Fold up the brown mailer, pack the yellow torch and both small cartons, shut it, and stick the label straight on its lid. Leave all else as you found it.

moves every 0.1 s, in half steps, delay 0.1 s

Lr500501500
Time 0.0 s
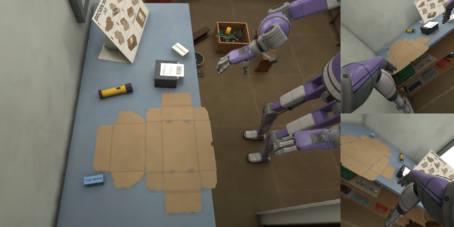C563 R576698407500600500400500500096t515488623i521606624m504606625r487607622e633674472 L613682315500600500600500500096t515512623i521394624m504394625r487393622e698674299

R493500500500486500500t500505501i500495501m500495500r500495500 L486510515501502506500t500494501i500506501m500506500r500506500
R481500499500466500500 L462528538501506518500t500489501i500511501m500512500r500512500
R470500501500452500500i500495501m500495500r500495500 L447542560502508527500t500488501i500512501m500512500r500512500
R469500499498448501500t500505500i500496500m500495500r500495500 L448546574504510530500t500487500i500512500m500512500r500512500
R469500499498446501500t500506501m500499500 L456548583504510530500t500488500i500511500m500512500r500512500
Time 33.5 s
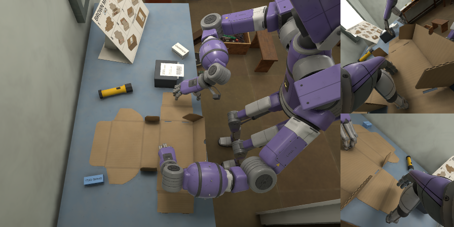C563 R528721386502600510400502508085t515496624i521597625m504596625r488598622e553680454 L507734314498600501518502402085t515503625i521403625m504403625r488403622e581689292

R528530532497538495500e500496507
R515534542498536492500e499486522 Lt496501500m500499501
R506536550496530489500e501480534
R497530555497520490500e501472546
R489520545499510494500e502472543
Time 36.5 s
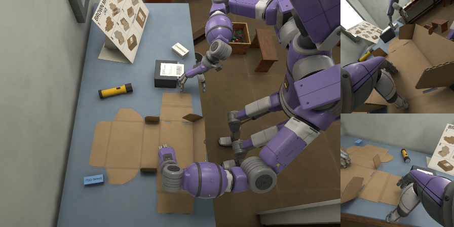C563 R534719396506593465401511513085t515496624i521597625m504596625r488598622e565668485 L507734314498600501517501402084t515503624i521405626m504404625r488403622e581689292

R499514538504502500500
R498522549510502501500 Li500499499
R498518513522504501500
R495512468535508501500 Li500499500
R495506443539512500500
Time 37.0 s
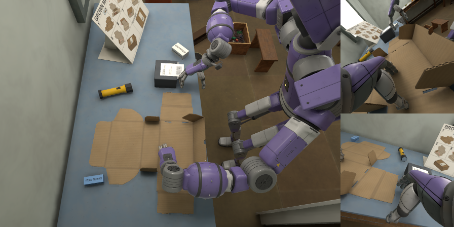C563 R534722402505596471402509515085t515496624i521597625m504596625r490597622e567669487 L507734314498600501518502402085t515504624i521404625m504404625r488403622e581689292

R497506439539512500500
R500512447536514498500
R502520467531520494500e460494398
R504532502517526490500e477480448
R502536536506528490500e493478504
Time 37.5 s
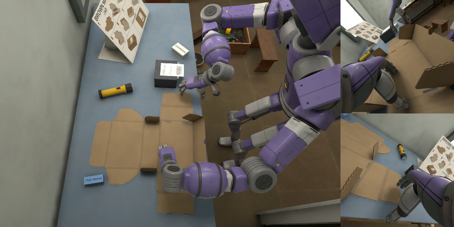C563 R534725391506600503405505529085t515496624i521597625m504596625r488597622e551672458 L507734314498600501517502402085t515504624i521404626m504404625r488403622e581689292

R496532553499520491500e508488537
R490522550499512494500e512494544
R490518527498504497500
R492518502
R494510482
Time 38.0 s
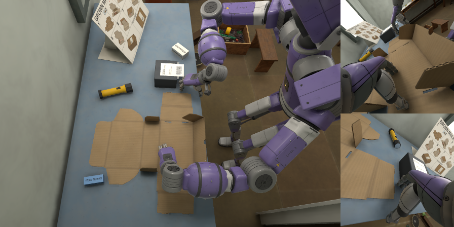C563 R533732401513599503411510544085t515496624i521597625m504596625r488597622e551669463 L507734314498600501517502402085t515504624i521404626m504404625r488403622e581689292

R497502479
R499498487497500499500
R498494497493500500500
R498488501486500499500
R498486504478500501500
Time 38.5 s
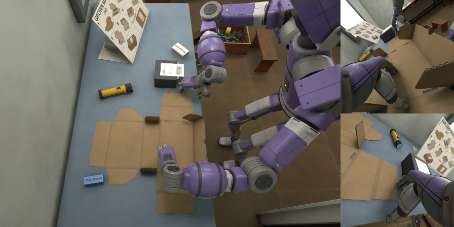C563 R533732398513599500411512543086t515496624i521597625m504596625r488597622e552669463 L507734314498600501517502402085t515504624i521404626m504404625r488403622e581689292

R499482505469500502500
R499480505464498502500
R499480505463496503500
R500480504464492505500
R503476501474484511500
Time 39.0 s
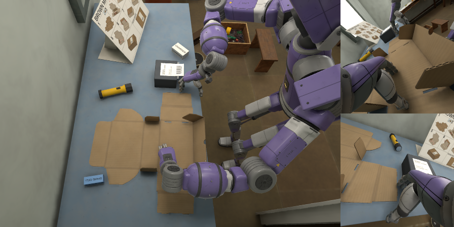C563 R533727398511596475410520538085t515496624i521597625m504596625r488597622e558669476 L507734314498600501517502402085t515504624i521404626m504404625r488403622e581689292

R503470494486476515500
R502466487496470516500
R499470487499470514500
R499484491501482509500
hold
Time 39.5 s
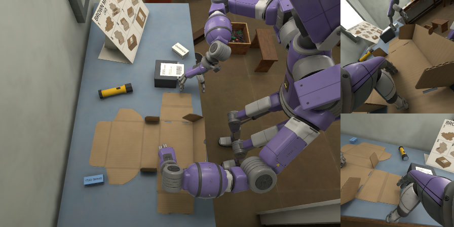C563 R533720397507593465402513516085t515496624i521597625m504596625r488597622e564667485 L507734314498600501517502402085t515504624i521404626m504404625r488403622e581689292

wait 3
R497502499
R496502498
R496502498
hold
hold
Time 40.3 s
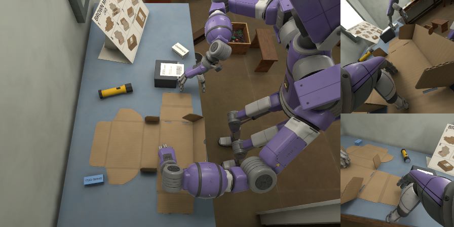C563 R533719396506593465402511513085t515496624i521597625m504596625r488597622e564666485 L507734314498600501517502402085t515504624i521404626m504404625r488403622e581689292

R497512532502500499500
R500522556507500500500
R499520526519504501500
R498512473532508500500e441506426
R496508445539512500500r498501500e419508383
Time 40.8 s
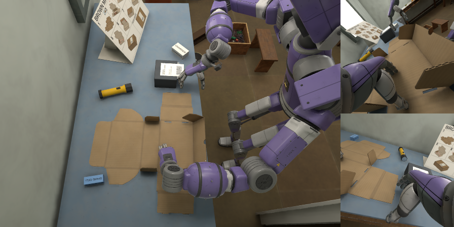C563 R533722402505596473402510515085t515496624i521597625m504596625r489597622e566666488 L507734314498600501518502402085t515504624i521404626m504404625r488403622e581689292

R498504437539510500500r499500500e427508369
R500510444537514500500e443510373
R501518462533518497500
R503530498521524492500e486512443
R504538530507530489500e499502494
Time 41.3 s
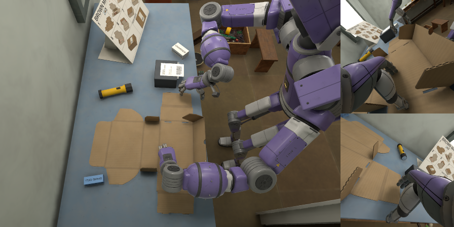C563 R533726391506600504405504530085t515496624i521597625m504596625r487597622e550669458 L507734314498600501517502402085t515504624i521404626m504404625r488403622e581689292

R498534552498524489500e508494534
R491524552498512492500e513494546
R489518529498504497500
R491516505
R495512487
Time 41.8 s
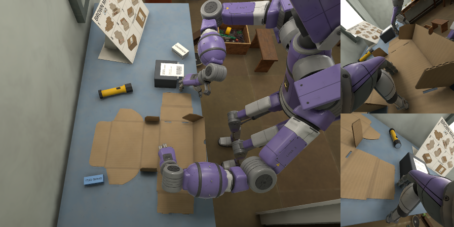C563 R533733401513599503410510543085t515496624i521597625m504596625r487597622e552669463 L507734314498600501517502402085t515504624i521404626m504404625r488403622e581689292

R497504479
R497500483497500499500
R498496492495500499500
R498490501487498498500
R499486503479498500500i501498500
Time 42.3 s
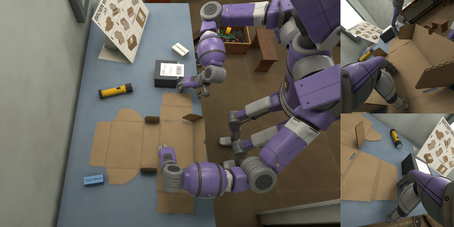C563 R532732398513599499410512543086t515496624i521597625m504596625r487597622e552670462 L507734314498600501517502402085t515504624i521404626m504404625r488403622e581689292

R499484505470500501500
R499482505464500502500i500500501
R500480507463498503500i500501500
R500478504464494505500
R502476499473486509500
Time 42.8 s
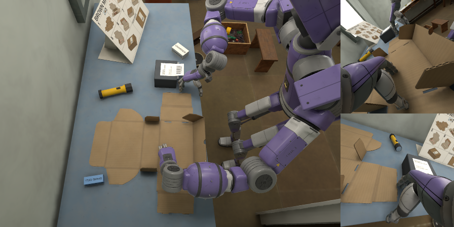C563 R533727399510596473410520537085t515496624i521597626m504596625r487597622e558669475 L507734314498600501517502402085t515504624i521404626m504404625r488403622e581689292

R501472495485478513500
R501468490493470516500
R499468487498468517500
R500480488500478512500
R500494496
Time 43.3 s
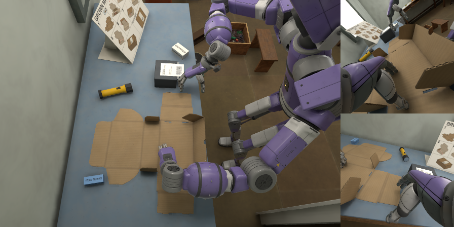C563 R533720396506593465402512514085t515496624i521597625m504596625r487597622e564667485 L507734314498600501517502402085t515504624i521404626m504404625r488403622e581689292

hold
hold
R499508505511500496500
R497516511524498493500
R495522515531498494500
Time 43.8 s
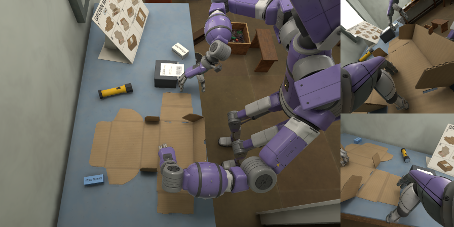C563 R533721398508596472402512513085t515496624i521597625m504596625r487597622e562666483 L507734314498600501517502402085t515504624i521404626m504404625r488403622e581689292

R496522516531498494500
R497526515531498494500
R496530514531500494500e474496462
R497534511530500496500
R498538508529500497500
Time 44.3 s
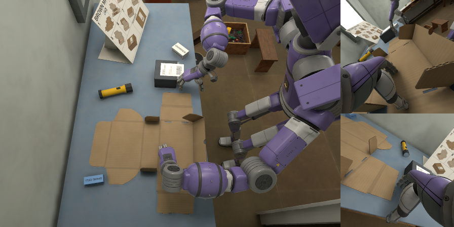C563 R533727402513599496402514516085t515496624i521597625m504596625r488597622e557666477 L507734314498600501517502402085t515504624i521404626m504404625r488403622e581689292

R499534505518500499500m500501500
R498526501
R498514489
R499506478
R498506480
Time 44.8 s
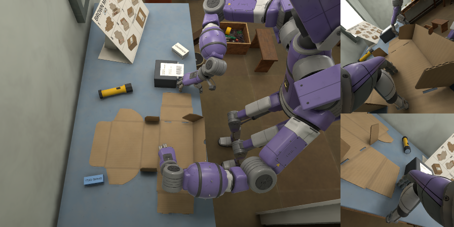C563 R533733403513599507402512517086t515496624i520597625m504597625r487597622e555668470 L507734314498600501517502402085t515504624i521404626m504404625r488403622e581689292

hold
hold
hold
R500506493i503499500
R499504491i503499501
R499500491i504499501
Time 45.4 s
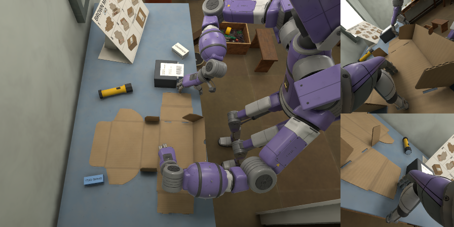C563 R533733401513599507402511518086t515496624i519597625m504597625r487597622e554669468 L507734314498600501517502402085t515504624i521404626m504404625r488403622e581689292

R500496493
R500492493496498498500
R498486492495498499500
R498482492491498501500i504498500
R499480491489496502500i505497500
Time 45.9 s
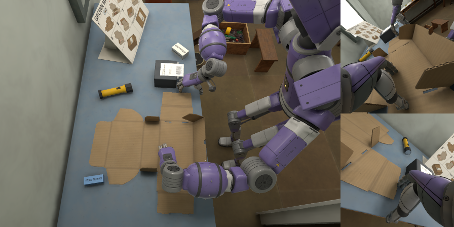C563 R533731401514599505402513518086t515496624i520597625m504597625r487597622e554668468 L507734314498600501517502402085t515504624i521404626m504404625r488403622e581689292

R501478490486496504500e507486519
R500478488481496504500i505498501
R500484488i505499501
hold
hold
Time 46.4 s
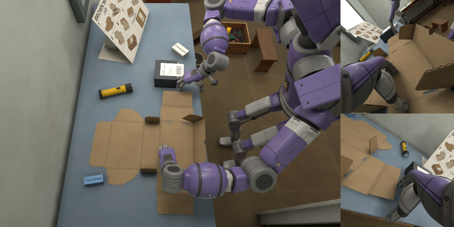C563 R533727400511599496402512517085t515496624i520596626m504597625r487597622e555666473 L507734314498600502517502402086t515506624i521404626m504406625r488403622e581689292

Ri506500500
hold
R498500492496496500500
R499500494484498500500
R500502496470498501500i506501500
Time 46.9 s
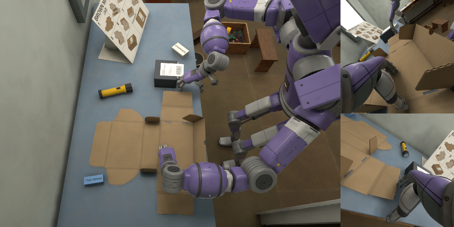C563 R533727400511599495402512517085t515496624i521595626m504597625r487597622e556666473 L507734314498600502517502402086t515506624i521404626m504406625r488403622e581689292

R501500497466496501500
R501498497466496501500
R499494494469496502500i506501500
R499492491471496503500
R499488491471492505500
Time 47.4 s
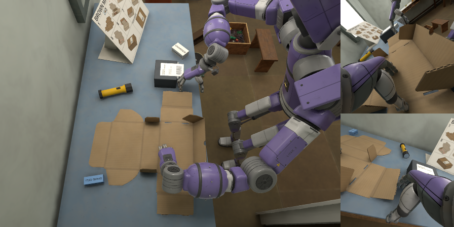C563 R533726400509595470402513514086t515496624i521597625m504597625r488597622e564668485 L507734313498600502518502402087t514507623i521404626m504406625r488403622e581689292

R499488491470488508500
R501486490471484510500e536494539
R501488490474480511500i506501500
R499488491477476513500
R499490494482474513500
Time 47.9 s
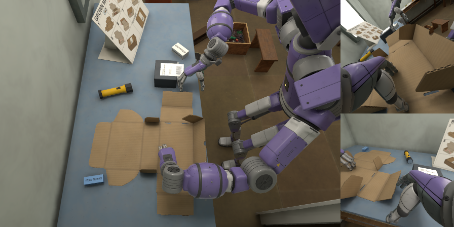C563 R533722399505586449400505500086t515496624i524597625m504597625r487597622e575667495 L507734313498600502518502402087t514507623i521404626m504407625r488403622e581689292

R499494494489482509500
Ri496500500
Ri495500500
Ri495500500
hold
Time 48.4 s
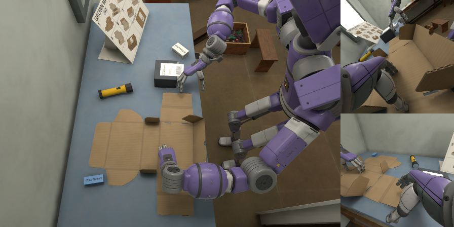C563 R533721398505584446400501492086t515496624i522597625m504597625r487597622e577667497 L507734313498600502518502402087t514507623i521404626m504407625r488403622e581689292

hold
hold
Re512522500
Re521540500
Re527548498
Re525544495
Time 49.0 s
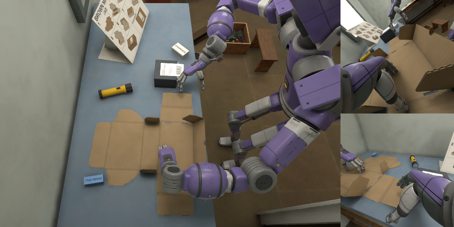C563 R533721398505584446400501492086t515496624i521597625m504597625r487597622e581673497 L507734313498600502518502402087t514507623i521404626m504407625r488403622e581689292

Re525544495
R499502498e526546492
Re526548489
Re529548486
Re524540486
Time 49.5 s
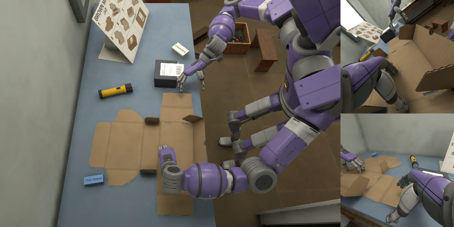C563 R533721398505584446400501492086t515496624i521597625m504597625r487597622e586682496 L507734313498600502518502402087t514507623i521404626m504407625r488403622e581689292

hold
hold
R498502501503500501500
R498504501514504496500
R498506501528510493500
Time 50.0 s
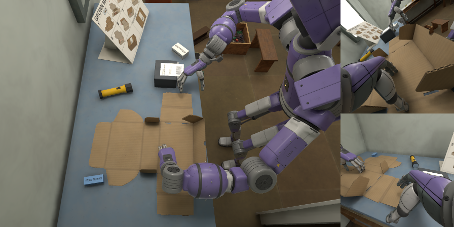C563 R533721399505585447400501492086t515496624i521597625m504597625r487597622e588688493 L507734313498600502518502402087t514507623i521404626m504407625r488403622e581689292

R498506501536514491500
R499506503538514490500
R499508503538512490500
R499510503538512490500
R499514503538512490500
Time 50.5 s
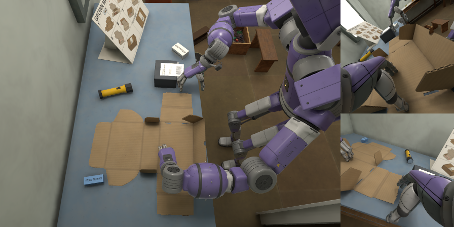C563 R533723400508595471401510504086t515496624i521597625m504597625r487597622e578690484 L507734313498600502518502402087t514507623i521404626m504407625r488403622e581689292

R498518504537512492500
R498530504536508495500
R499540505532506495500
R498538504
R498528501502500499500
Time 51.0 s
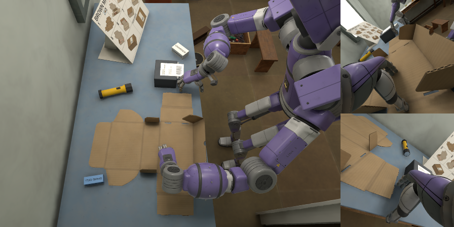C563 R533729402514599501402513516086t515496624i521597625m504597625r487597622e569693470 L507734313498600502518502402087t514507623i521404626m504407625r488403622e581689292

R499518494489500502500e510502513
R499506487482500501500
R499502487481500499500i501500500
R500496493485498497500
R501490495482498501500
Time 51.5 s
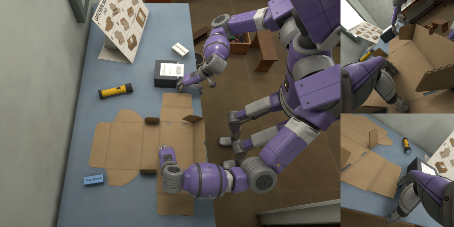C563 R533732401513599493402514516086t515496624i520597625m503597625r487597622e572694473 L507734313498600502518502402087t514507623i521404626m504407625r488403622e581689292

R500484496476498502500i501499500m500500501
R501478495468498505500
R500474493463494508500
R500472493462488510500i503499501
R499472491463482512500
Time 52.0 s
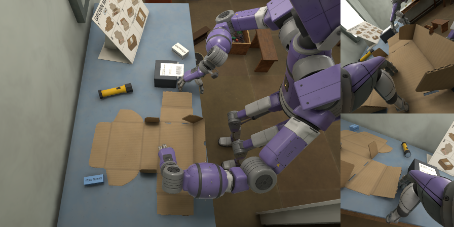C563 R533728400509596474402513512086t515496624i519597625m504597626r487597622e577693480 L507734313498600502518502402087t514507623i521404626m504407625r488403622e581689292

R499474491467476515500
R499478494472472516500i503498500
R497480495479470516500
R495480496485466518500e516468535
R494480494486466520500e508466530
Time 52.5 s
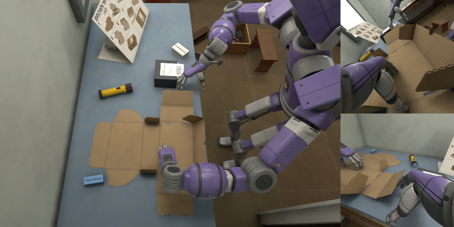C563 R533721398505587451401500490086t515496624i522596625m504597626r487597622e587688492 L507734313498600502518502402087t514507623i521404626m504407625r488403622e581689292

R493480495489466520500
R491476492491466521500i499500500
R489472485494468522500
R488472479497468523500
R487472473498466524500i500501500
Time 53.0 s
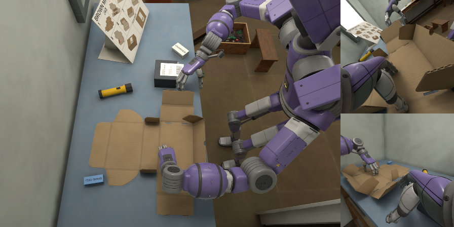C563 R531715396505584446410481461085t515496624i521595626m504597626r487597622e587680497 L507734313498600502518502402087t514507623i521404626m504407625r488403622e581689292

R486472469500466523500i501502500
R486472464501466522500
R486474460506466522500
R484476456509466523500
R486480455512468521500i500502499
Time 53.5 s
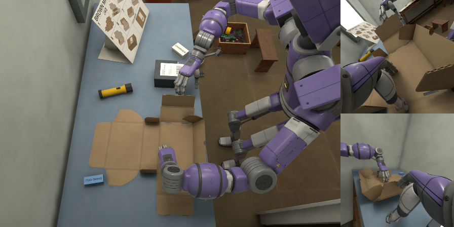C563 R528708388504586448431465437085t515496624i521596626m504597626r487597622e577675494 L507734313498600502518502402087t514507623i521404626m504407625r488403622e581689292

R485480453515468519500
R484486449517468518500
R484490444519468517500
R483494443520468514500e441478434
R484494444521468513500i500501500
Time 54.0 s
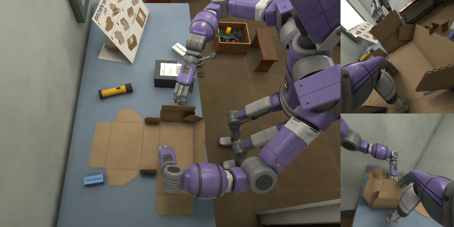C563 R524704376502592461459466416086t515496624i521597625m504597626r487597622e563671482 L507734313498600502518502402087t514507623i521404626m504407625r488403622e581689292

R485498446523470512500
R485504451525472511500
R485508453526472508500
R486510455526472508500i500500501
R491508473516482504500
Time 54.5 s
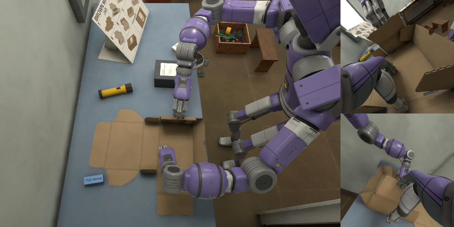C563 R520704363501598482486482403086t515496624i521598625m504597626r487597622e550665463 L507734313498600502518502402087t514507623i521404626m504407625r488403622e581689292

hold
hold
Ri501499500
R497500499504500500500t500504501m500498500r500498500
R497494499525500499500t500506500i500497499m500496499r500495500
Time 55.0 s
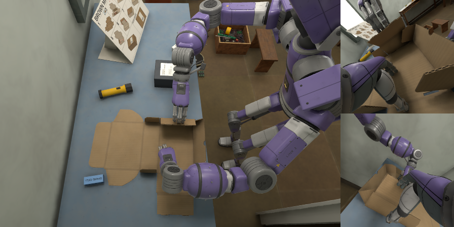C563 R519705360500599489495489401086t515497624i521597626m504597626r487597622e548663456 L507734313498600502518502402087t514507623i521404626m504407625r488403622e581689292

R497488499546500499500i500497499
R498480497557500499500t500504500i500496500m500495500r500495500
R496472498557500499500t500505500i500494500m500495500r500495500e485424414
R490448499537500500500t500505500i500494500m500495500r500495500e493430435
R476432498514500501500t500504500i500495500m500495500r500495500 L503514501
